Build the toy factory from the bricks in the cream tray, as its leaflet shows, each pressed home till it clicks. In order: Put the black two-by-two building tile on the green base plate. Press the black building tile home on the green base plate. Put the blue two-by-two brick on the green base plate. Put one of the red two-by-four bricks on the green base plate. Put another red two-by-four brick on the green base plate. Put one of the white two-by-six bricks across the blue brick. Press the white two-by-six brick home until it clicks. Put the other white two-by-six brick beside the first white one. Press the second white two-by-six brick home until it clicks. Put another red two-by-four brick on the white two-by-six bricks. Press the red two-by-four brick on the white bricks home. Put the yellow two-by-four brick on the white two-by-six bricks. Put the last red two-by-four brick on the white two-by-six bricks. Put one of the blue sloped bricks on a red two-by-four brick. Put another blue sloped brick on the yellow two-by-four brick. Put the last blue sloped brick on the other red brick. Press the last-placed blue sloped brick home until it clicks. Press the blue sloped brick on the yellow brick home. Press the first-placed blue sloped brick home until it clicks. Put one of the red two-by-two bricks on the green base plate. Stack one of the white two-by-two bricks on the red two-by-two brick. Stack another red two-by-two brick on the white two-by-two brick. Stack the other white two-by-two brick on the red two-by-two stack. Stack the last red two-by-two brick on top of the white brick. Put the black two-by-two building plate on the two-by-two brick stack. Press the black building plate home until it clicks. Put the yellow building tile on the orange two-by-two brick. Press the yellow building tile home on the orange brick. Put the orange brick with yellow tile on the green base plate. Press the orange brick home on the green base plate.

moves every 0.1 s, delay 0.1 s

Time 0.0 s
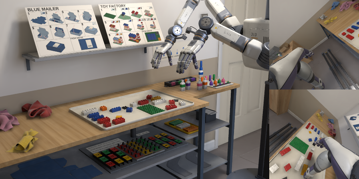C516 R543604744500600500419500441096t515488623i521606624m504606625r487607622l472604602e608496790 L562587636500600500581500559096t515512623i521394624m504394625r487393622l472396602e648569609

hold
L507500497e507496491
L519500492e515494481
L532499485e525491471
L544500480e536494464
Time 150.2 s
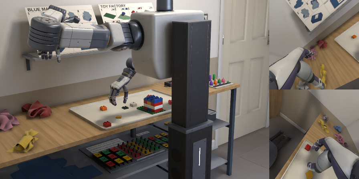C516 R473638666498600498419497442050t515515624i523580625m506580625r490540566l479539560e563588719 L407568623500600500559500419096t515512623i521394624m504394625r487393622l472396602e427530521

R466526475501502499500
R477530483501502499500
R488530491
R496524497
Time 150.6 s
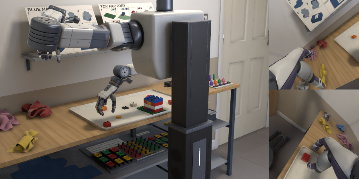C516 R461649657501600500417501444051t515514624i523580625m506580625r490540566l478539560e551594711 L407568623500600500559500419096t515512623i521394624m504394625r487393622l472396602e427530521

R500516499
R500508500
hold
hold
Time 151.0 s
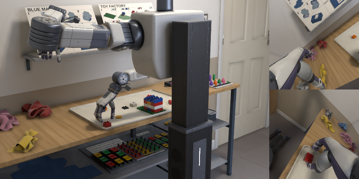C516 R460655656500600500417500444051t515514624i523580625m506580625r490540566l478539560e551596709 L407568623500600500559500419096t515512623i521394624m504394625r487393622l472396602e427530521

hold
R501509501t500505500i500495500m500496500
R502517502
R501516502t500505500i500495500m500496500e500502498
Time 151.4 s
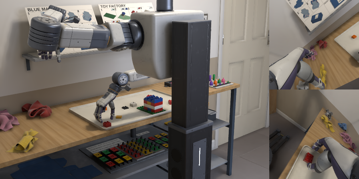C516 R461657656500600500417500444046t515516624i523577625m506578625r490540566l478539560e552597708 L407568623500600500559500419096t515512623i521394624m504394625r487393622l472396602e427530521

R500509501t500504500i500495500m500496500
Rt500504500i500495500m500496500
Rt500504500i500495500m500496500
R500500500t500504500i500495500m500496500
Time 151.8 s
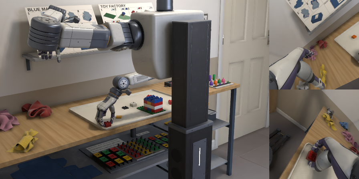C516 R461661657500600500417500444035t515521625i523571625m506573625r490540566l478539560e551597708 L407568623500600500559500419096t515512623i521394624m504394625r487393622l472396602e427530521

Rt500505500i500495500m500496500
Rt500505500i500495500m500496501
Rt500499500i500499500m500496501
R500499500t500502499i500498499m501500500
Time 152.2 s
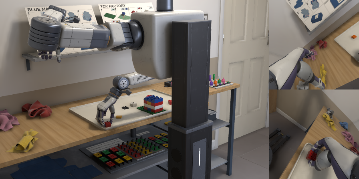C516 R461661657500600500417500444029t515524625i524567626m506568626r490540566l478539560e551597708 L407568623500600500559500419096t515512623i521394624m504394625r487393622l472396602e427530521

R501497501t501516496i499492498m500495497r500500498l501500499
R503490505t503530491i498486496m500489495r500500497l501500497
R507484512t504537486i498481494m499484493
R516485525500499500500t504535486r500500497l501500497
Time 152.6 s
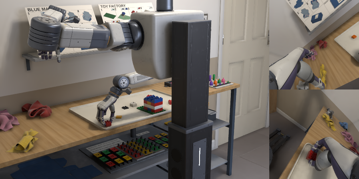C516 R461658658500600500417500444026t515526624i523567626m506568625r490540564l479539558e553595711 L407568623500600500559500419096t515512623i521394624m504394625r487393622l472396602e427530521

R525490537i498480493m499484493r500500497l501500497
R529495545500498500500r500500497
R530499546r500500497l500500498
R530500546500498500500
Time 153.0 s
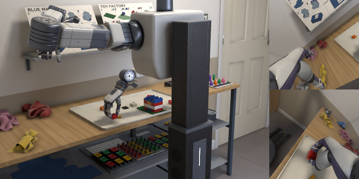C516 R472654674500600500419500442025t515527624i525566626m506568625r491540561l480539555e567589719 L407568623500600500559500419096t515512623i521394624m504394625r487393622l472396602e427530521

R529500545500498499500t505534486m499483493r499501497l500500498
R529500546500498499500
R529501546500498500500
R530500547500498500500r500501499l500501499e529485506
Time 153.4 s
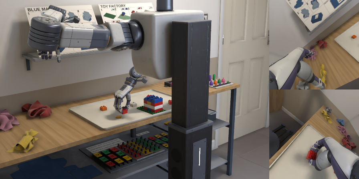C516 R485654693500600500420500440025t515527624i525566626m506568625r490540558l479539553e582583723 L407568623500600500559500419096t515512623i521394624m504394625r487393622l472396602e427530521

R530500546500498500500e526486504
R529500545500498500500e524489502
R528501542500498500500i496480493r500501499l500501499e520493500
R524502537e515495500
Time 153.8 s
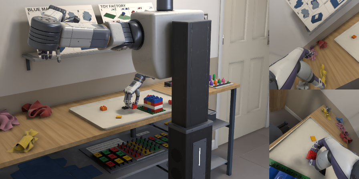C516 R498654713499600500422500438025t515527624i525566626m506568625r490541557l479540552e592578724 L407568623500600500559500419096t515512623i521394624m504394625r487393622l472396602e428530521

R518504529500499499500
R512507519t505534486r499501499l500501500
R506508510
R502506503
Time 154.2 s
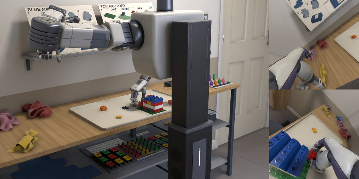C516 R505656723500600500423500437025t515527624i524567626m506567625r490542556l478542551e595578724 L407568623500600500559500419096t515512623i521394624m504394625r487393622l472396602e427530521

hold
hold
R500500500
hold
R500502500500501500500
